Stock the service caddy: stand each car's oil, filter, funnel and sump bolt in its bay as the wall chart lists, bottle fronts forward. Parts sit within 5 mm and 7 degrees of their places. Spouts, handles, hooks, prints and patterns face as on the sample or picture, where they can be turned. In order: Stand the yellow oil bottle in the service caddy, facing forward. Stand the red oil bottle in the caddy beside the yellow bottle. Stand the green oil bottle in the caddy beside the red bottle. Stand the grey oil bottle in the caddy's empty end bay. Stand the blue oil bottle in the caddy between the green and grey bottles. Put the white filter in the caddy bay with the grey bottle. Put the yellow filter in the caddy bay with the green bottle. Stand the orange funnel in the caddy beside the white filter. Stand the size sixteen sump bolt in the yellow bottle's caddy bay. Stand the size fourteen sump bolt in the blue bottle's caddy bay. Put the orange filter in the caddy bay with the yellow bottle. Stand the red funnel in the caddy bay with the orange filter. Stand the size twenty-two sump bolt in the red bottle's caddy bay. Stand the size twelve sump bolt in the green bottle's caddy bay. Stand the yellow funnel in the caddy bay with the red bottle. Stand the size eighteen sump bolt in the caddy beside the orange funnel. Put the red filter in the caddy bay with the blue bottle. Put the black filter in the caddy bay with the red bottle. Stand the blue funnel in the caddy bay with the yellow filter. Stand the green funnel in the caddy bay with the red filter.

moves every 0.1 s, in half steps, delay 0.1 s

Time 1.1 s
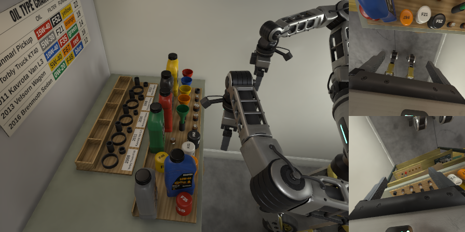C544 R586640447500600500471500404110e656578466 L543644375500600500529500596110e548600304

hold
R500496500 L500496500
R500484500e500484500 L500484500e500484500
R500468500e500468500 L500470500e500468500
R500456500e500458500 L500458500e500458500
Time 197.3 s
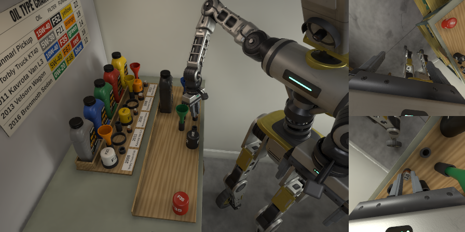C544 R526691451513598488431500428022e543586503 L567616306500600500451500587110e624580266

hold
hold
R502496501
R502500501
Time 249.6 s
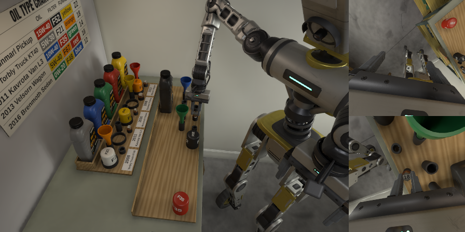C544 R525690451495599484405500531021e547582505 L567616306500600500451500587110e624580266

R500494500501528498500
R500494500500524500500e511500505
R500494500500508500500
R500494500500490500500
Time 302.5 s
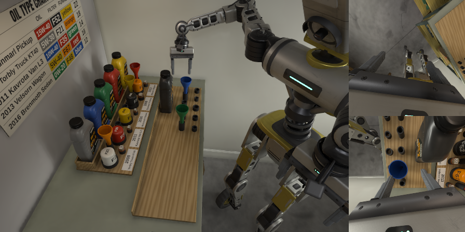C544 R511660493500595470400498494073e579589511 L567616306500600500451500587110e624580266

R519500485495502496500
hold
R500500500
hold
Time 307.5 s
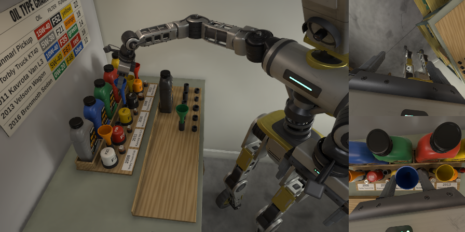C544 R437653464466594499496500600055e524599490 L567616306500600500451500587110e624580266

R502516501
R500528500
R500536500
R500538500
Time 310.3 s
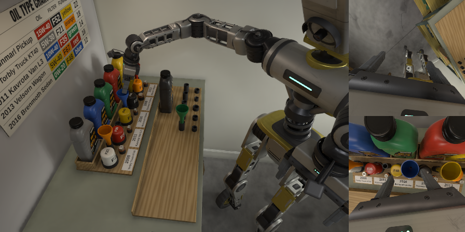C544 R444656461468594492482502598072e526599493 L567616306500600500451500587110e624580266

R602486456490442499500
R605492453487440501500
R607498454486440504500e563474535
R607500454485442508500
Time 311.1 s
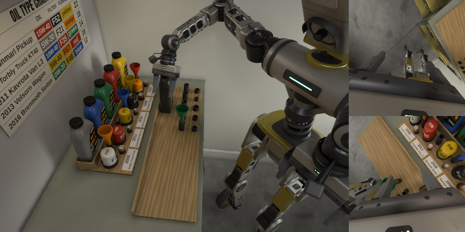C544 R489653441483586452413510547072e554586507 L567616306500600500451500587110e624580266

R588522461482452520500
R566526471485464516500
R540522482489476509500
R517510492
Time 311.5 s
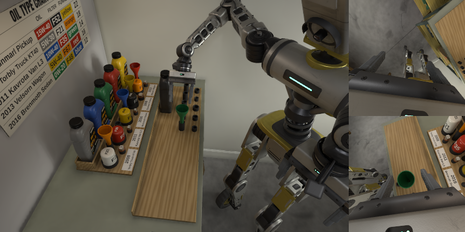C544 R507658434490577437401501517072e563586509 L567616306500600500451500587110e624580266

hold
R500500500500500500500
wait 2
R500508500
R500516500
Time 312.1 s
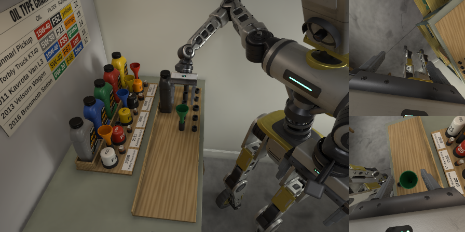C544 R508659433491576436401500514072e563586509 L567616306500600500451500587110e624580266

R500526500
R502532501
R502532501
R500530500
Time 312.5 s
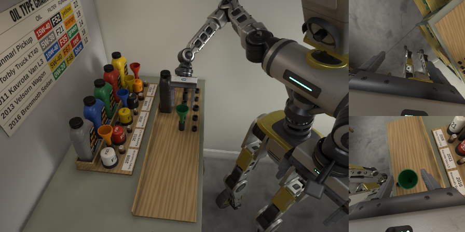C544 R508665433491576436401500514072e560587509 L567616306500600500451500587110e624580266

R499522502
R500514500
hold
hold
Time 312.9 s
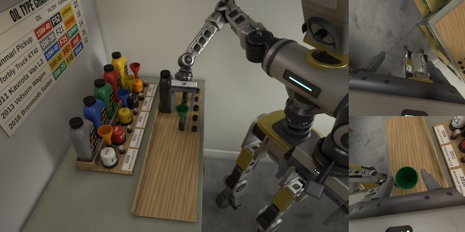C544 R508669433491576436401501514072e558588509 L567616306500600500451500587110e624580266

hold
R500500500500498500480
hold
hold
hold
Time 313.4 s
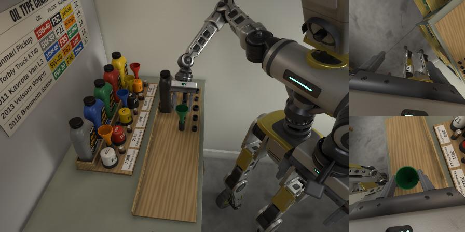C544 R508669433492576436401500513056e558588509 L567616306500600500451500587110e624580266

R500494500
R500486500500500500496
R502472501
R502456501
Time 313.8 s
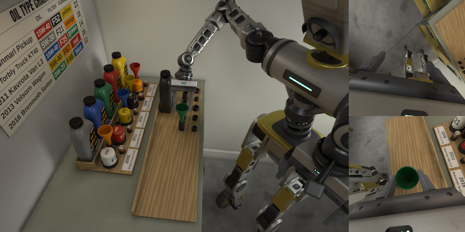C544 R508667433492576436401500513056e559588509 L567616306500600500451500587110e624580266

R500444500
R498438499500502500500e532496505
R486440498500508500500
R468444497498518499500
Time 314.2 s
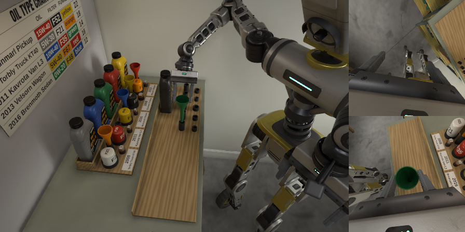C544 R507653433490577437401500516056e566585510 L567616306500600500451500587110e624580266

R440456498498534499500
R411470498500548500500
R390482498500556500500
R384492498500558500500e434512485
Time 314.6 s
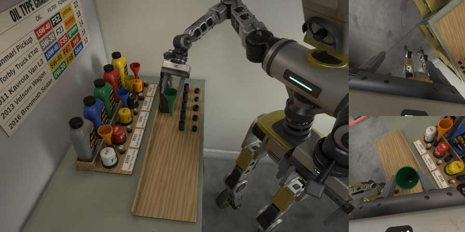C544 R492645433473577442409500542056e562584509 L567616306500600500451500587110e624580266

R382498498500558500500
R382498499499560502500
R384502500500560500500
R383506502500560500500
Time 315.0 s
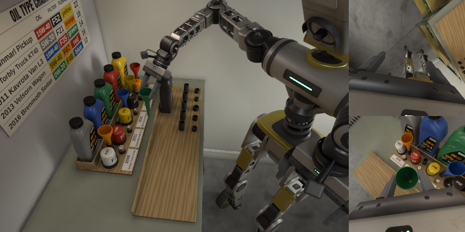C544 R463645433449577462441501581056e542590503 L567616306500600500451500587110e624580266

R385512502502560501500
R389520504502560501500
R401526503501556502500
R422532503501546502500
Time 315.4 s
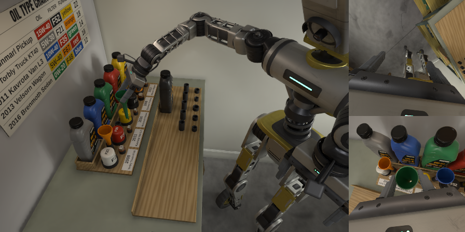C544 R441648433438577484477501597056e528598494 L567616306500600500451500587110e624580266

R451526503502532501500
R480514503
hold
R501500502500500500500
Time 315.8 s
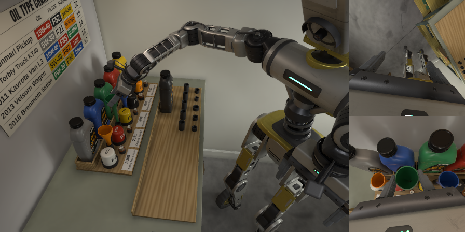C544 R432652434436577497496500600056e520603485 L567616306500600500451500587110e624580266

hold
R500506500
R500514500
R500522500
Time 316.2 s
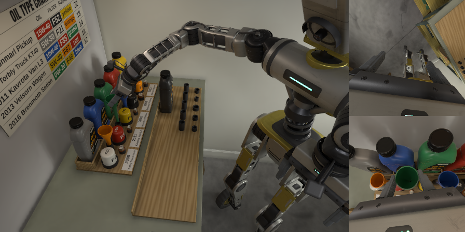C544 R433653434436577497496501600056e520603485 L567616306500600500451500587110e624580266

R500532500
R500538500
R500538500
R502538501
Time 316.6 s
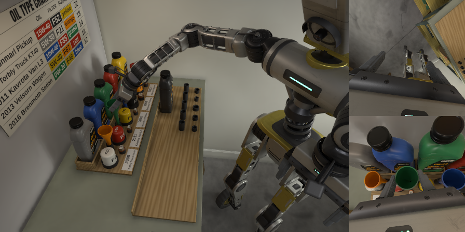C544 R432660434436577497496501600056e519605485 L567616306500600500451500587110e624580266

R500538500
R500532500
R500520500
R502510501
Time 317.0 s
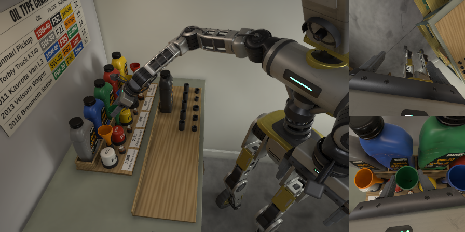C544 R432668434436577497496500600056e519608483 L567616306500600500451500587110e624580266

hold
R500502500
hold
R500502500500502500500
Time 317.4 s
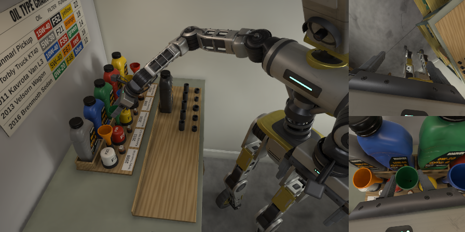C544 R433668434436576497496501600056e519608483 L567616306500600500451500587110e624580266

hold
hold
R500502500500500500516
hold
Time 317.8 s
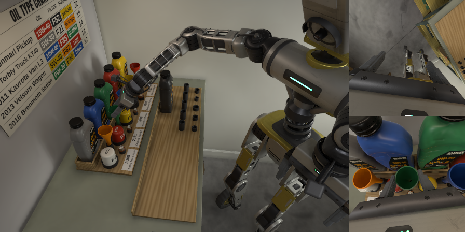C544 R433668434435576497497500600056e519608483 L567616306500600500451500587110e624580266

hold
hold
R498494499
R498486499
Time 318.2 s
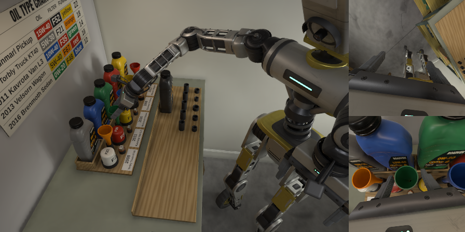C544 R433669434435576498497500600072e519608483 L567616306500600500451500587110e624580266

R500472500
R504454501e502478509
R512440501499502496500
R527428501500506494500
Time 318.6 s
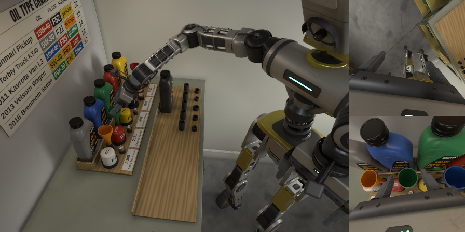C544 R433661434436576498497501600072e519606484 L567616306500600500451500587110e624580266

R545426502500508492500
R564428502499510489500
R579432502499510487500
R587438502499510487500
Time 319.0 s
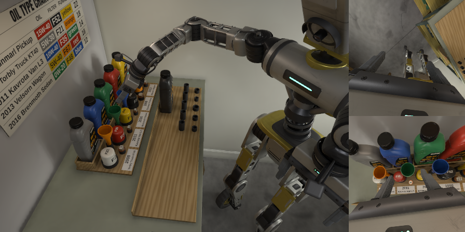C544 R447643434442581501504501600072e524599490 L567616306500600500451500587110e624580266

R589450502501512488500
R591462503501512488500
R578474504501508490500
R556486501500506494500
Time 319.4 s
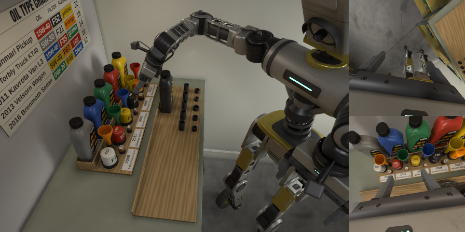C544 R464634435448585506511500599072e527596494 L567616306500600500451500587110e624580266

R531496501499504496500
hold
hold
R500500500
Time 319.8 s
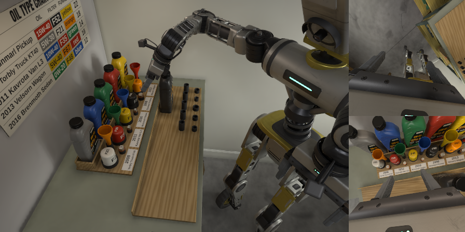C544 R470633435450586507513500599072e529595495 L567616306500600500451500587110e624580266

hold
hold
hold
hold
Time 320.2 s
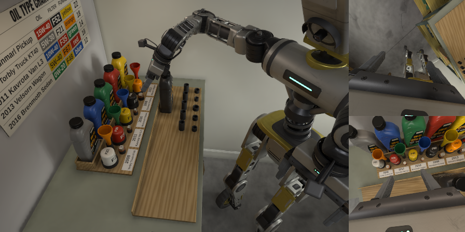C544 R470633435450587506513500599072e529595495 L567616306500600500451500587110e624580266

hold
hold
hold
hold
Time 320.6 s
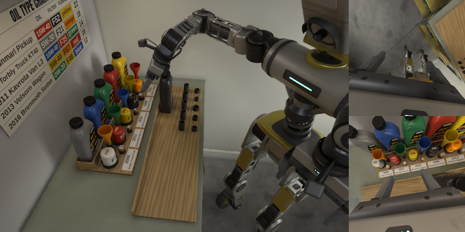C544 R470633435450587506513500599072e529595495 L567616306500600500451500587110e624580266

done
